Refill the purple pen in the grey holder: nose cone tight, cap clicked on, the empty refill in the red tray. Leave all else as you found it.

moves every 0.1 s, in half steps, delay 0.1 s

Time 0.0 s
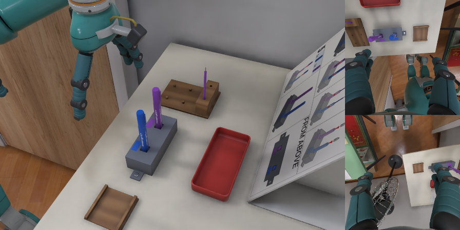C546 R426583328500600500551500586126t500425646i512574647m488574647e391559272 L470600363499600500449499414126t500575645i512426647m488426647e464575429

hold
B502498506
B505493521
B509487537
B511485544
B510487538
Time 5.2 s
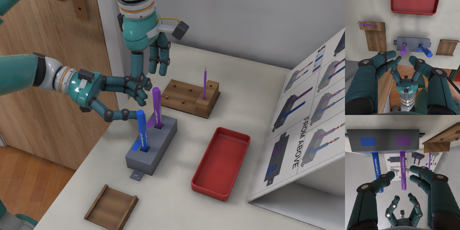C546 R479638386593524474527500596031t500475646i512523646m488523646e409585339 L487616383508600505460508408028t500523646i512478647m488478647e446564446

R531508490 L500538500
R523504493 L500528500
R518504495 L500522500
R510504498 L500512500
hold
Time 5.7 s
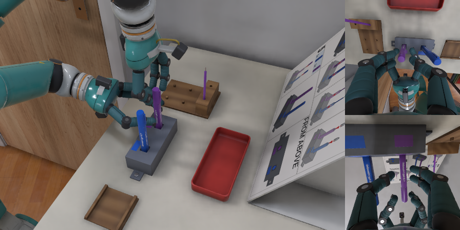C546 R486640384593525474527500596031t500475646i512523646m488523646e410588338 L487624383508600505460508408028t500523646i512478647m488478647e447567447

hold
hold
Rt500505500i500495500m500495500 L500500500t500495500i500505500m500505500
hold
Rt500505500 Lt500495500i500505500m500505500
Rt500505500i500495500m500495500 Lt500495500i500505500m500505500
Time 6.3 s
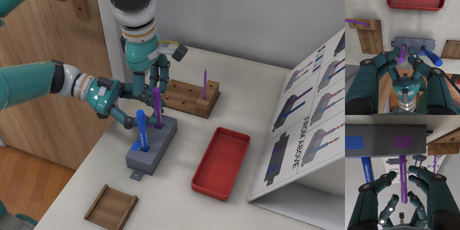C546 R486640384593525474527500596023t500479646i512519646m488519646e410588338 L487625383508600505460507408019t500519646i512483647m488483647e447567447

Rt500505500i500495500m500495500 Lt500495500i500505500m500505500
Rt500505500i500495500m500495500 Lt500495500i500505500m500505500
Rt500505500i500495500m500495500 Lt500495500i500505500m500505500
Rt500505500i500495500m500495500 Lt500497500i500502500m500505500
Rt500505500i500500499m500495500 Lt500500499i500500499m500505500
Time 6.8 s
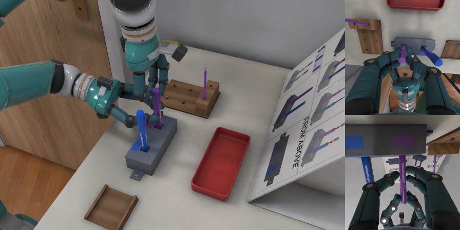C546 R486640384593525474527500596011t500486646i512514647m488514647e410588338 L487625383508600505460507408008t500513646i512487647m488489647e447567447

Rt500503499i500497499m500498499 Li500500499m500505500
Rt500508496i500492497m500493497 Lt500498499i500502499m500503500
Rt500514493i500487495m500489495 Lt500492497i500506498m500504498
Rt500515493i500487495m500488495 Lt500486495i500511496m500507496
Rt500515493i500487495m500487495 Lt500483493i500514495m500510495
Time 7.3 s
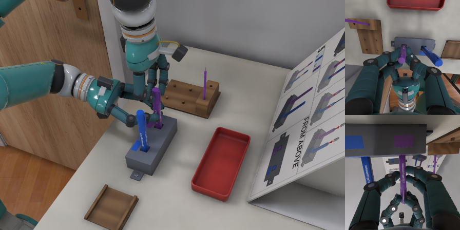C546 R486640384593524474527500596008t500488645i512513646m488513647e410588338 L487625383508600505460507408003t500512645i512487647m488496645e447567447

Li500515494
Lm500504498
Lt500487494i500517493m500503498
hold
hold
hold
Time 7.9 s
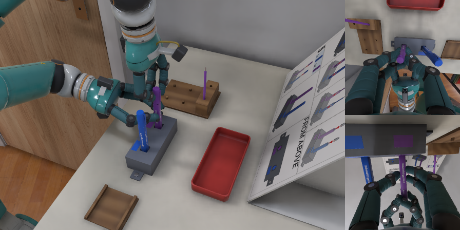C546 R486640384593524474527500596008t500488645i512513646m488513647e410588338 L487625383508600505460507408000t500509644i512486647m488501643e447567447

hold
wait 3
L499496502
L499490502
R502500501 L500480500e495488497
R506500501 L500468500
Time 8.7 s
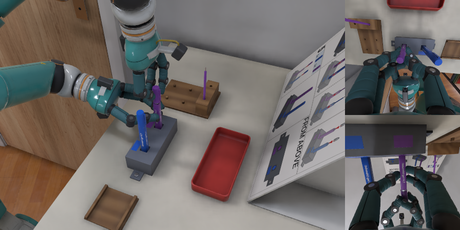C546 R486640384593525474527500596008t500488645i512513646m488513647e410588338 L487623384508600505460507408000t500509644i512486647m488501643e446565447

R508500502 L500456500
R512500503 L498446499
L500454500
R509500500 L501478498
L503498499
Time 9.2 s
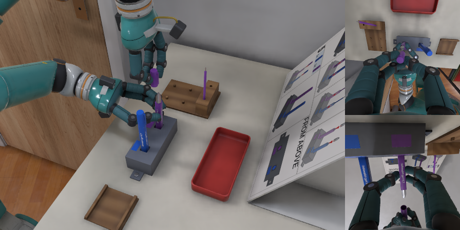C546 R487640385593525474527500596007t500487645i512512646m488512646e410589339 L487611383508600505461507408000t500509644i512486647m488501643e445563446

R509500500 L502502501t500488495i500518493
hold
hold
hold
L504502500
hold
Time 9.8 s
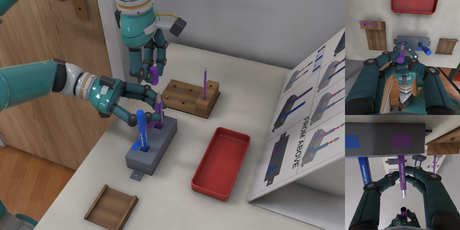C546 R487640385593525474527500596007t500487645i512512646m488512646e410589339 L486612383508600505460508408000t500509645i512486647m488501643e445563446

hold
Ri500490497m500488495
hold
L506502501
L531502495
L561502487
L582506481e526494448
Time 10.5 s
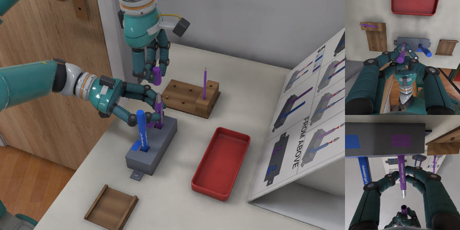C546 R487640385593525474527500596007t500487645i512512646m488512646e410589339 L491612383508600505461507408000t500509645i512486647m488501643e448563442

L589516479
L574544483
L551576490
L527594495499500497500i500519492
L510600498
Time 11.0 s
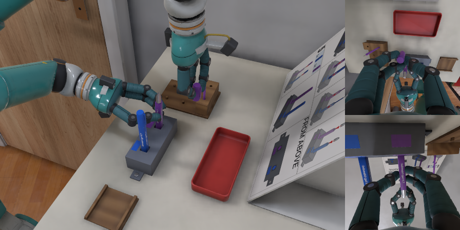C546 R487640385593525474527500596007t500487645i512512646m488512646e410589339 L508621378507600505460507408000t500509645i512486647m488501643e454566432

L502600501e510528507
L502598501e511526501
L502586501
L502568501
L503544499
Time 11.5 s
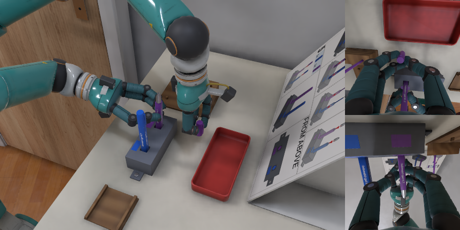C546 R487640385593525474527500596007t500487645i512512646m488512646e410589339 L509649378508600505461507408000t500510645i512486647m488501643e458575432

L502526501
L502512501
hold
hold
Lt500491496i500514494m500502499
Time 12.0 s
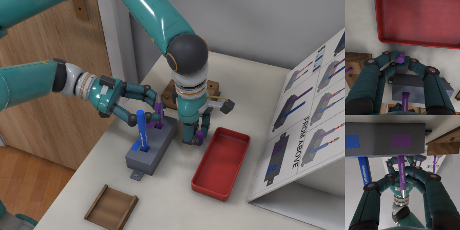C546 R487640385593525474527500596007t500487645i512512646m488512646e410589339 L509654378508600504461507408000t500510645i512486647m488501643e458576432

Lt500497499i500505498m500501500
Lt500501500i500499500m500499500
Lt500502500i500498500m500498500
Lt500503500i500497500m500496500
Lt500504499i500496499m500495500
Lt500509500i500493499m500486502
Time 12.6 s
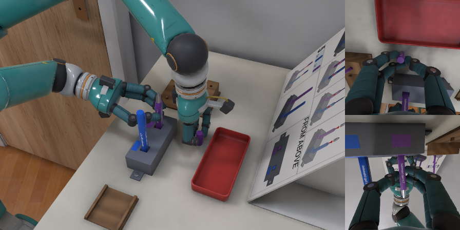C546 R487640385593525474527500596007t500487645i512512646m488512646e410589339 L509654378508600504461507408004t500512645i512484647m488499643e458576432

Lt500507500i500496499m500486503
Li500499500m500487503
Lm500492502
L500498500
L500486500i500501500
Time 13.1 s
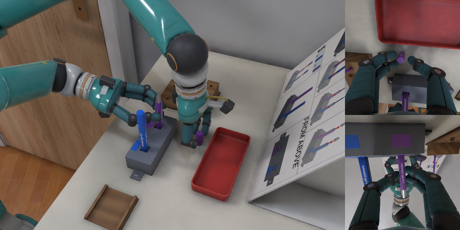C546 R487640385593525474527500596007t500487645i512512646m488512646e410589339 L509654378508600504461507408022t500520645i512479647m488483646e458576432

L503466499
L503440499
L502420501500504500500
L501406503499530502500e485466504
L501404503498558504500
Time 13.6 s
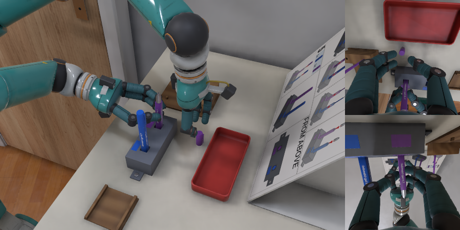C546 R487640385593525474527500596007t500487645i512512646m488512646e410589339 L509638378509600504457507410022t500520645i512480647m488481646e456570433

L499414502498580504500
L495428502498594504500
L482442505499600506500
L467456509499600506500e487490518
L453472511500602504500
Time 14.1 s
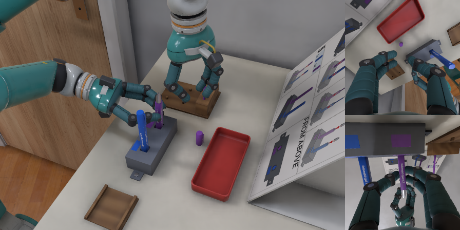C546 R487640385593525474527500596007t500487645i512512646m488512646e410589339 L506618379504600496405503470022t500520645i512480647m488481646e453567437

L443488513502602505500
L436504514504602506500
L436518514504596506500
L457540511503570503500e491512524
L485556504501540503500e497510512
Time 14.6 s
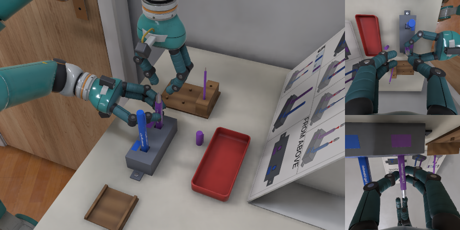C546 R487640385593525474527500596007t500487645i512512646m488512646e410589339 L491616382497600497414499551022t500520645i512480647m488481646e450569445

L499550502501516503500
L502534501
L502518501
hold
hold
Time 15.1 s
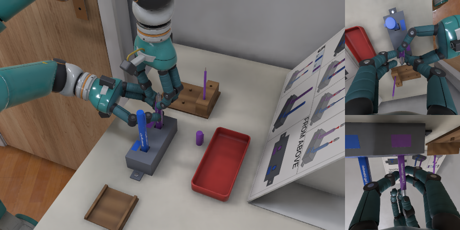C546 R487640385593525474527500596007t500487645i512512646m488512646e410589339 L489627383496600498425498566022t500520645i512480647m488481646e449571446

hold
L501502498t500496500i500505500m500504500
hold
L500502500t500496500i500505500
L500500500t500496500i500505500m500504500
Lt500496500i500505500m500504500
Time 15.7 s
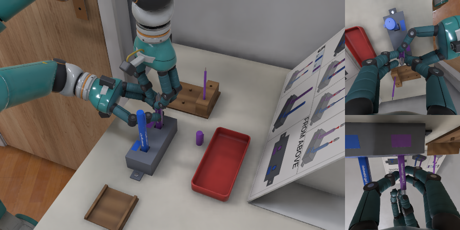C546 R487640385593525474527500596007t500487645i512512646m488512646e410589339 L488627383496600498425498566014t500516645i512485647m488485646e449571446

Lt500496500i500505500m500504500
Lt500496500i500505500m500504500
L502502501t500496500i500505500m500499500
Lt500496500i500505500m500499500
Lt500500501i500503500m500501500
